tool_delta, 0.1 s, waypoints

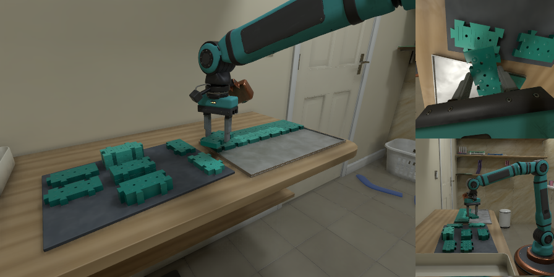R 24 238 640, -1 100 0, -85 -1 53, 55. Camera 316, -1 36 93, 100 2 0

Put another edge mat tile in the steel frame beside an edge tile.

R446469516501499549492
